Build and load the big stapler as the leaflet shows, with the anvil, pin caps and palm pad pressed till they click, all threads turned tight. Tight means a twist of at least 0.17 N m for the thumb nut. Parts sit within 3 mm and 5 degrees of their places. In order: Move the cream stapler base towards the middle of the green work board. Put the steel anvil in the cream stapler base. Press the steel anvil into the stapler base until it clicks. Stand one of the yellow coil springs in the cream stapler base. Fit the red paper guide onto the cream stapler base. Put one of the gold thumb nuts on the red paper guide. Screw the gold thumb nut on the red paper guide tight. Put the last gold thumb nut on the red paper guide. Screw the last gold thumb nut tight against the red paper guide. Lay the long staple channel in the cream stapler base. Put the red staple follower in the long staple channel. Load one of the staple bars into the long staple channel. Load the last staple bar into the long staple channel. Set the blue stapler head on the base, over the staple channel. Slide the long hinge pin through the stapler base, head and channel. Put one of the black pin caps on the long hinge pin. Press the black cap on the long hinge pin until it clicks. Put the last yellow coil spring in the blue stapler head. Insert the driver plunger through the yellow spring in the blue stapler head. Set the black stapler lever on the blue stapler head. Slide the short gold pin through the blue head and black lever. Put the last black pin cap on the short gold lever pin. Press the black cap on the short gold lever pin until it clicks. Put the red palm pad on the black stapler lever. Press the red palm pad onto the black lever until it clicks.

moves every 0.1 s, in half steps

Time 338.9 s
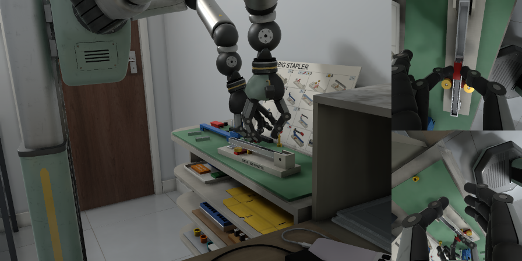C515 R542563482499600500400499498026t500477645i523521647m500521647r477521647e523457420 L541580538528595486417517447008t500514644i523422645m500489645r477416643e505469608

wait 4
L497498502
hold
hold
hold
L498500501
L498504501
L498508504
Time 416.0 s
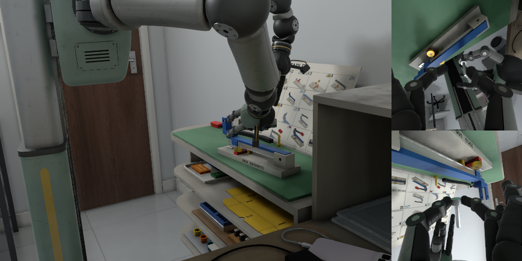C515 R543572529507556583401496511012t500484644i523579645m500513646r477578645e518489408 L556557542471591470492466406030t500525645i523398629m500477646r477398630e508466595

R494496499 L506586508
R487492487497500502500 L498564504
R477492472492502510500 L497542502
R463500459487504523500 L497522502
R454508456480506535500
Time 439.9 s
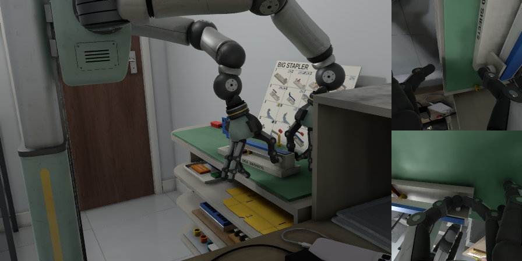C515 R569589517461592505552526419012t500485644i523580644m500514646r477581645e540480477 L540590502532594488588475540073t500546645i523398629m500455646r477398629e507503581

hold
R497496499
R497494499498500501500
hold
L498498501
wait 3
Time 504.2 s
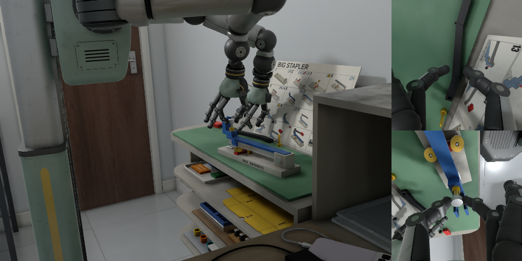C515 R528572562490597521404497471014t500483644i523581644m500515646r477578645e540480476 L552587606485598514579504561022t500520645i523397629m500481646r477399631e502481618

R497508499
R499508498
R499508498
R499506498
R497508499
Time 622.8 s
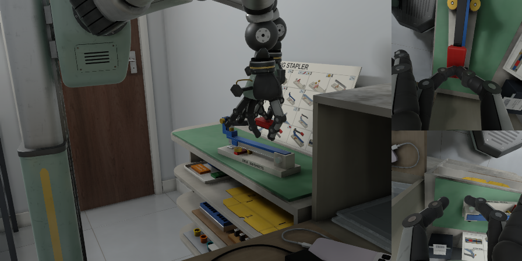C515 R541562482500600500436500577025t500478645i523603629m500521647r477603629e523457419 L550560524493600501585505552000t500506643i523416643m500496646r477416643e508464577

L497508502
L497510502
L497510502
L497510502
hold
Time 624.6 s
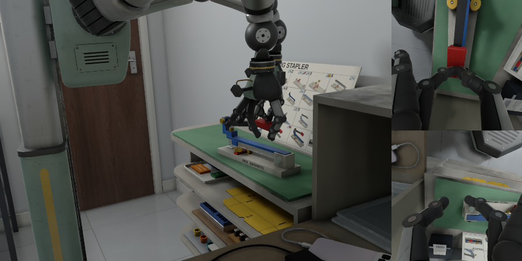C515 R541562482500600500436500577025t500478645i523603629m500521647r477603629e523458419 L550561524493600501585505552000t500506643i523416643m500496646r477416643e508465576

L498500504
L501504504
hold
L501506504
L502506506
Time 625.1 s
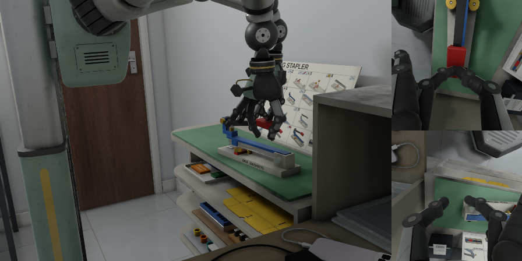C515 R541562482500600500436500577025t500478645i523603629m500521647r477603629e523457419 L550561524493600501585505552000t500506643i523416643m500496646r477416643e508464576

L502504506
hold
hold
hold
L498500504
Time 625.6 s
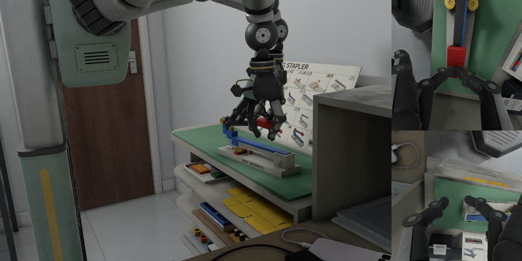C515 R541562482500600500436500577025t500478645i523603629m500521647r477603629e523457419 L551561525493600501585505552000t500506643i523416643m500496646r477416643e508464577

L498496504e498492494
L497490502
L497484502
L497478502
L497472502
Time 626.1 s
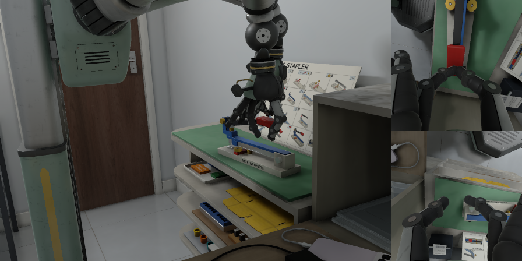C515 R541562482500600500436500577025t500478645i523603629m500521647r477603629e523457419 L551558525493600501585505552000t500506643i523416643m500496646r477416643e508461577

L497470502
L497470499e493478493
L497474499t500476484i500499499m500541467r500498499e492476491
L497478502t500481488i500501500m500534475r500501500e494482492
L497488502t500487492i500502501m500527483r500502501e497490495
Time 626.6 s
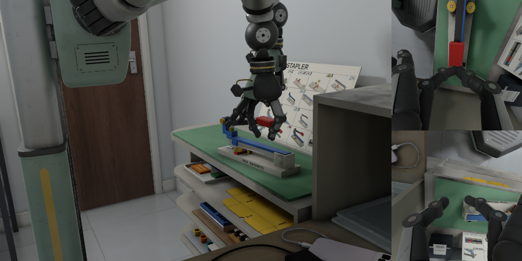C515 R541562482500600500436500577025t500478645i523603629m500521647r477603629e523457419 L551551525493600501585505552000t500506643i523420645m500496646r477417644e506456576

Lt500493495m500518490r500503501
L498498501t500499498i500499499m500508496r500506503
Lt500503500i500493496m500501499r500501501
L496498505i500493496m500500499r500498499
L488492518t500508501i500485491m500492501r500493496
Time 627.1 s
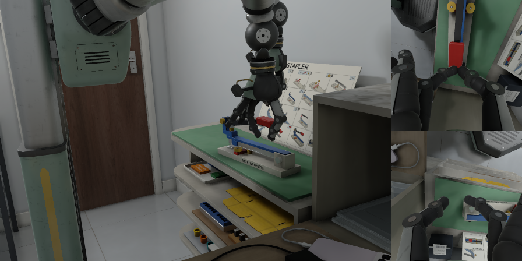C515 R541562482500600500436500577025t500478645i523603629m500521647r477603629e523457419 L551550525493600501585505552000t500511643i523420645m500495646r477419645e506455576

L480486535t500519501i500482488m500478502r500490493
L468494560499500498500t500526501i500479484m500471502r500481487
L456508585501500497500i500485488m500476500
L446514603t500513500m500487499r500487490
L442514611499500498500t500505500i500493494r500495496
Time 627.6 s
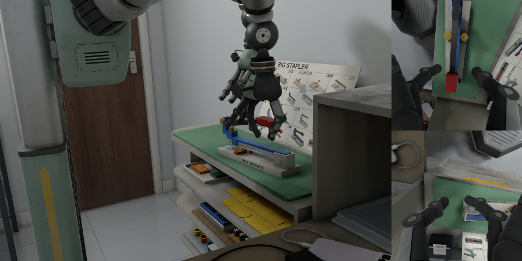C515 R541562483500600500436500577025t500478645i523603629m500521647r477603629e523457419 L541551546495600501586504552052t500536645i523401632m500466647r477403634e503452598

L438516613499500498500i500496496m500499500r500496497e463494614
L437516614501500497500i500497497
L438516613t500499500r500496496
L441516614501500497500m500501500r500497497
L442516615
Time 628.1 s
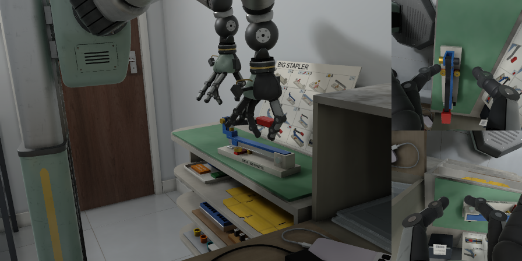C515 R541562482500600500436500577025t500478645i523603629m500521647r477603629e523458419 L524556576498600500586501552053t500536645i523397629m500466647r477398630e489452629

L439516615t500499500e425508593
L438518613499500498500e416510587
L440516609501500497500e412514580
L447514600e416518568
L456512585e428516550
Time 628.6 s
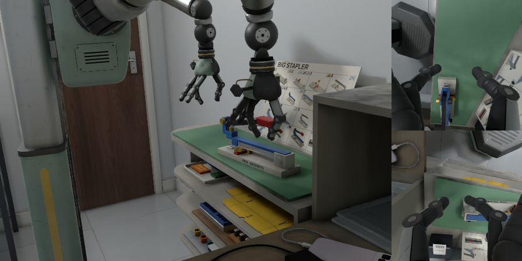C515 R541562483500600500436500577025t500478645i523603629m500521647r477603629e523458419 L509560605500600500586500552052t500535645i523397629m500466647r477398629e466456652

L466508564
L477504542502500499500
L487502521
hold
hold
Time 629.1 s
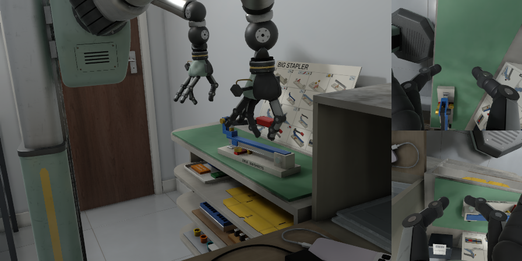C515 R541562483500600500436500577025t500478645i523603629m500521647r477603629e523458419 L505562613500600500586500551052t500535645i523397629m500466647r477398629e456458658

hold
hold
hold
L501498497
hold
hold
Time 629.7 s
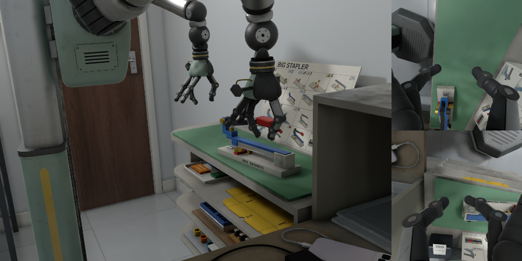C515 R541562483500600500436500577025t500478645i523603629m500521647r477603629e523458419 L505562613500600501586500552052t500535645i523397629m500466647r477398629e456458657

hold
hold
hold
hold
hold
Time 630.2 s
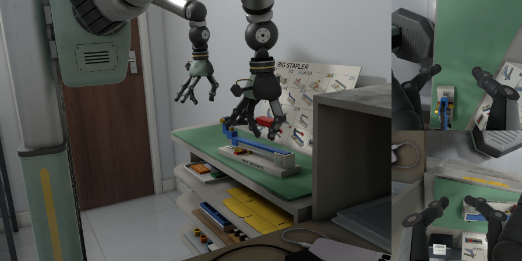C515 R541562483500600500436500577025t500478645i523603629m500521647r477603629e523458419 L505562613500600501586500552052t500535645i523397629m500466647r477398629e456458658

hold
hold
hold
hold
hold
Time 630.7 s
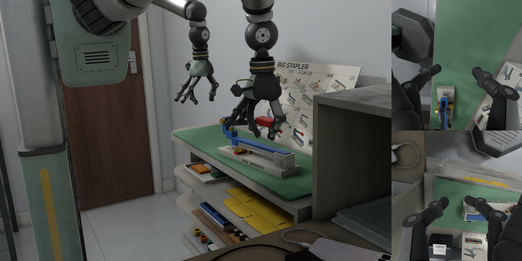C515 R541562483500600500436500577025t500478645i523603629m500521647r477603629e523458419 L505562613500600501586500552052t500535645i523397629m500466647r477398629e456458658

done
